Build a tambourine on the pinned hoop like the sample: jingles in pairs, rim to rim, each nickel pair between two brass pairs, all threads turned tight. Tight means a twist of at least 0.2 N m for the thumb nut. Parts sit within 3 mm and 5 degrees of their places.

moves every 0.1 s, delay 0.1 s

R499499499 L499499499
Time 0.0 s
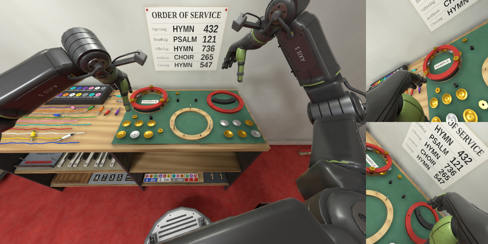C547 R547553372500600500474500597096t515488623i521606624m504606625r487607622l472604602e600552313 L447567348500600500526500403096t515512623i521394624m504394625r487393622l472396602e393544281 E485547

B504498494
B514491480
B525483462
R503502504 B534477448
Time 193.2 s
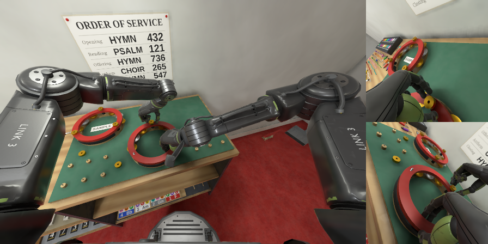C546 R487613320501600504420498560021t514529623i523566625m506564625r490543556l478542551e578538311 L461607361501600501597499476034t515477624i524429625m506429625r490460566l479461559e427535311 E500546

L500501499500501501500t500496500i500503500m500502500
L499502498500502501500t500488500i500512500m500511500
L500501498499506501500t500488500
L500500499500513500500t500500499i499499500m500499500e495495498
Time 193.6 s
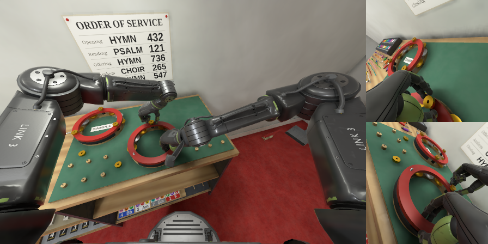C546 R487613320501600504420498560021t514529623i523566625m506564625r490543556l478542551e578538311 L460608361500600500597500475025t515473625i524433625m506432625r490460566l479461559e426536311 E500546

L501500499500529499500t500498498i499498499m500499498r500500499l500500499
L501500499500544499500t500493497i499501498m500502498r500500497l500500497
L500499499500551500500t501490497i499504498m500505498e463491484
L500499499500553500500r500500497l501499497
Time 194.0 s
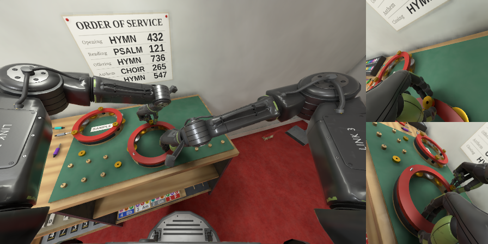C546 R487613320501600504420498560021t514529623i523566625m506564625r490543556l478542551e578538311 L460608361500600500578500437021t516469623i524435625m506433625r490460564l479461558e418533308 E500546

L500499499500553499500t500489497i499504499m500506498r500500497e459499478
L500499500500551499500l501499498
L500499500500547499500m500505499r500500497l500500498
L500499500500543499500i500503500l500500498e479498484
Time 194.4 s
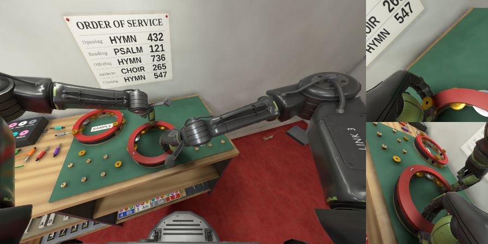C546 R487613320501600504420498560021t514529623i523566625m506564625r490543556l478542551e578538311 L461608361500600500518500402019t516469623i523436624m506434624r490460561l479460555e401531299 E500546

L500499500500538499500r500499497l500500498
L500499501500533500500
L501499501500529500500
L501499501500528499500t499487496i500503499m500505498r500499499l500499499
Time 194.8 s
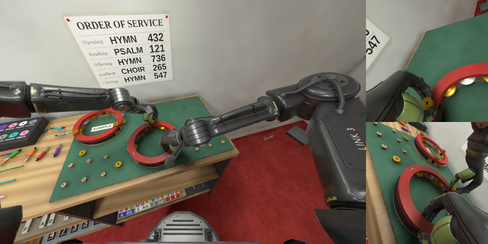C546 R487613321501600504420498560021t514529623i523566625m506564625r490543556l478542551e578538311 L461608361499600500451500413019t516469624i523437625m506434624r490459558l479460552e394531294 E500546

L501500501499529499500e491533500
L501499501499531500500e493541501
L500499500499532500500m500505499r500499499
Rt501518495 L501499499499535499500
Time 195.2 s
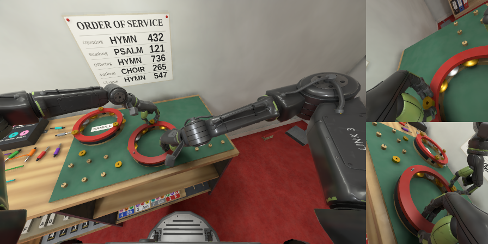C546 R487613321501600504420498560021t515529623i523566625m506564625r490543556l478542551e578538311 L461608361499600500419499442018t517469624i524437624m506435624r490458557l478459551e391543293 E500546

L501499499499540499500
L502499500499545499500
L502499500499549499500t498488497
L503499499499552499500
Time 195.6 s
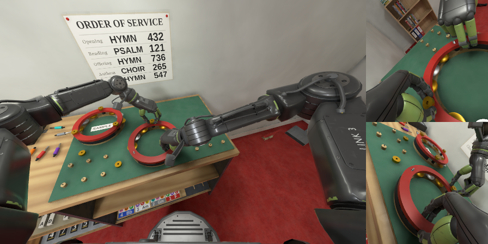C546 R487612320501600504420498560021t515529624i523566625m506564625r490543556l478542551e579537311 L460608361499600501400499498018t517469623i524437625m506434625r490458556l478459551e399552300 E500546

L503499498499553500500e560502530
L503499498499548500500
L504498497498529500500
L503498496498510500500
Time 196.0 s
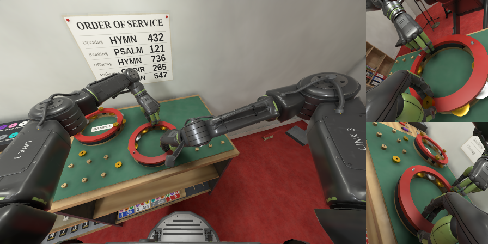C546 R487613320501600504420499560021t516529624i523566625m506564625r490543556l478542551e578538311 L460609362500600501426499567018t516468624i524437625m506434625r490458556l478459551e420554311 E500546

hold
hold
hold
hold
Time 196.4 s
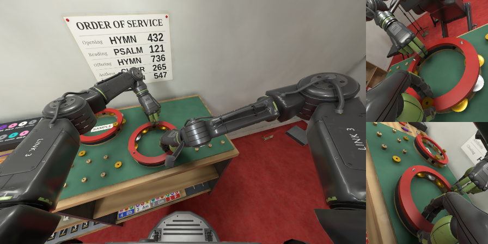C546 R487613320501600504420499560021t516529624i523566625m506564625r490543556l478542551e578538311 L460609361501600501432500573018t516469624i524438624m506434625r490458556l478459551e424554312 E500546

L502497497499498501500t499491498i499501500m500504499
L502496497499492501500t500497500i500501500m500501500
L502497497499475500500t500501500i500499500m500499500
L502498498500457500500t500503500i500497500m500497500e451498481
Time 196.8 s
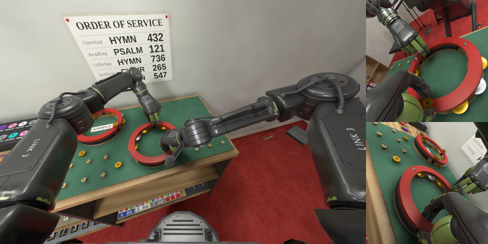C546 R487613320501600504420498560021t516529624i523566625m506564625r490543556l478542551e578538311 L460608361499600500425499566020t515470625i524437625m506434625r490458556l478459551e422554311 E500546

Rt499518494 L500498498500449500500t501506500i500494500m500494500r500500501
L500499497500448500500t500506500i500494501r500502503l500501504
L501499498500448500500m501498500r500502506l500501503e459489474
L501499499500449500500i500497501r500501504l501502505
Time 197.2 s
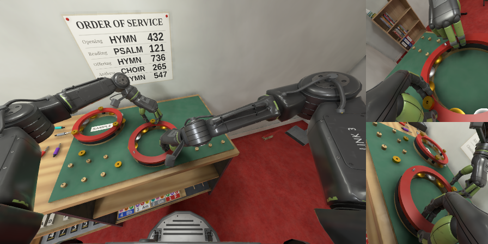C546 R487612320501600504420498560021t516529624i523566625m506564625r490543556l478542551e579537311 L461607361499600500400499497032t515476625i524431625m506428625r490459558l478459553e401552301 E500546

L501498499500456499500t500501500i500498500l501501504e480477482
L501499499501464499500r500500502l501501504
L501499500500467500500l500500502
L501498500500469500500r500500502l500500502
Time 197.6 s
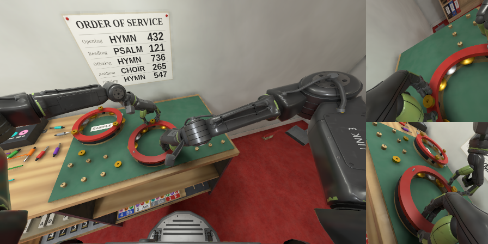C546 R487612320501600504420498560021t516529624i523566625m506564625r490543556l478542551e578537311 L460607361500600500421500438034t515477624i524429625m507428625r490460563l479461558e391543293 E500546

L502498499500470500500r500500502e507473501
L502498499500470500500r500500502
L501498499500468500500r500500502
L500500499500463500500
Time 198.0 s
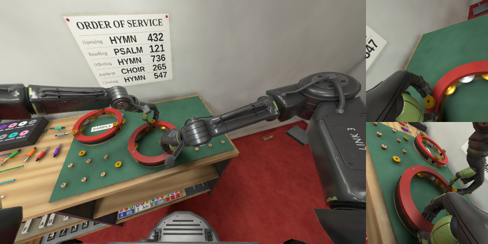C546 R487613320501600504420498560021t515529624i523566625m506564625r490543556l478542551e578538311 L461608361501600499457499410034t515477624i524429625m507428625r490460565l479461560e393533293 E500546

L501498500501460501500
L501498501501455501500e526497519
L501498500501450500500
L501498500500448500500e539499523
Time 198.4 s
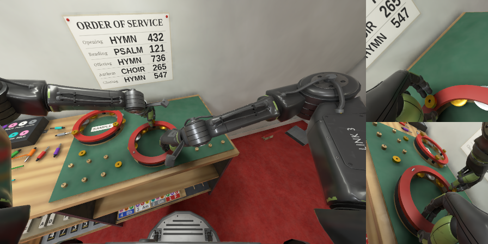C546 R487613320501600504420498560021t515529624i523566625m506564625r490543556l478542551e578538311 L461608361501600500519500402034t515477624i524429625m507428625r490460566l479461560e400532299 E500546

L501499499500448501500
L501499499500448501500e544506521
L501499498499447500500
L501499498499461500500
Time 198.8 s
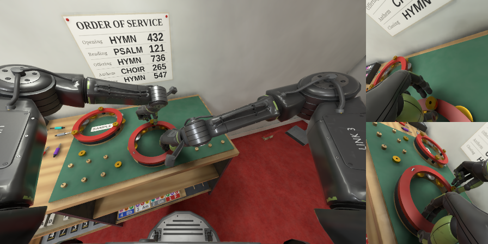C546 R487613320501600504420498560021t515529624i523566625m506564625r490543556l478542551e578538311 L460607362501600501584500445034t515477624i524429625m507428625r490460566l479461560e417533308 E500546

L501500498499483501500
L500499498
hold
Lt500499500i500501500m500502500
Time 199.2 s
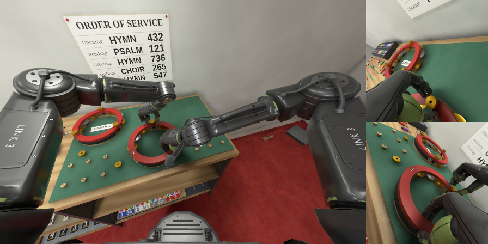C546 R487613320501600504420498560021t515529624i523566625m506564625r490543556l478542551e578538311 L461608361500600500595500468034t515477624i524429625m507428625r490460566l479461560e425536311 E500546

L501499501t500488500i500512500m500512500
L503500502500502499500i500512500m500512500
L503500501t500497499i500502499m500502499
Lt501495498i499501499m500502498r500500499l500500499
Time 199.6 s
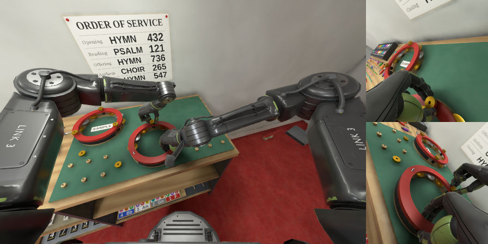C546 R487613320501600504420498560021t515529624i523566625m506564625r490543556l478542551e578538311 L461608362500600500594500467020t515470625i525436626m507436627r490460566l479461560e425536311 E500546

Rt498518494 L502500500500503500500t501489496i498504498m500505497r500500497l500500497
L501499500500508500500t502488496i499507498m499507497l501500497
L501499499500522500500r500500497e486492494
L501499500500539500500t501490497i499506498r500500497l501499498
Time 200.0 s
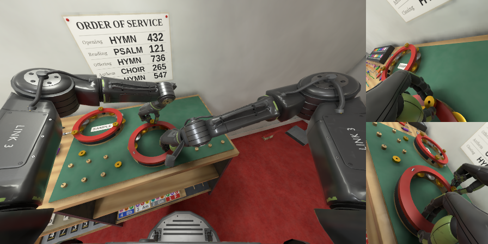C546 R487613320501600504420498560021t515529624i523566625m506564625r490543556l478542551e578538311 L461608362500600500590500457019t515469624i524435625m506435625r490460563l479461557e424536311 E500546

L500499499500548499500l500500498
L500499499500551499500r500500497l500500498e459495481
L500499499500551499500m501505498l500500498
L500499499500551499500t499489497r500500497l500499498e463501478
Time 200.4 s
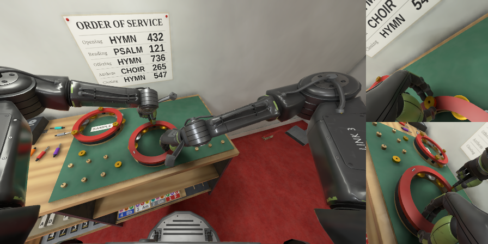C546 R487613320501600504420498560021t515529624i523566625m506564625r490543556l478542551e578538311 L462608362500600499539499408019t516469624i524436625m505436624r491460560l479460554e410533304 E500546

L501499499500548499500
L501499498500542500500r499499498l500499498e480499485
L501500498500538500500e489496490
L501500499500534499500
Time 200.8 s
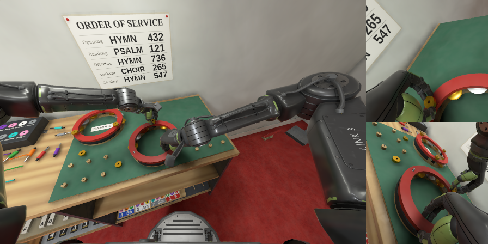C546 R487613320501600504420498560021t515529624i523566625m506564625r490543556l478542551e579538311 L461608362500600499471499404019t515469623i524435625m506435625r490459557l479459552e397533296 E500546

L501500499500531499500t500490497r500499499l500499499
L502500499500530500500e492521499
L502499499500531500500e492535501
L501500498500533500500r500498499e496541503
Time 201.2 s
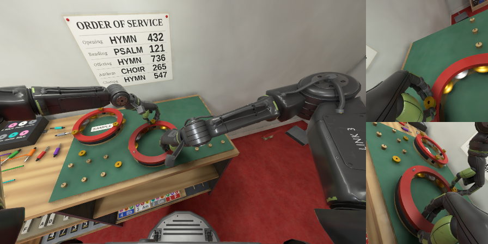C546 R487613320501600504420498560021t515529624i523566625m506564625r490543556l478542551e578538311 L461608362500600499431499428019t515470624i524436625m506435624r490458556l478458551e393536294 E500546

L501500498500534500500
L501500498500537500500
L501500498500544500500
L501499498500549500500
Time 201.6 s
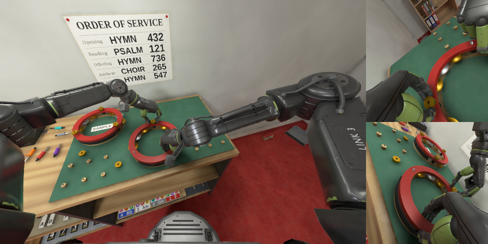C546 R487613320501600504420498560021t515529624i523566625m506564625r490543556l478542551e578538311 L461608362500600499403500474019t515469623i524436625m506435624r490457555l478458551e394550296 E500546

L501499498500550500500
L501499498500552500500e553502530
L501499498500552500500
L502498498500545501500
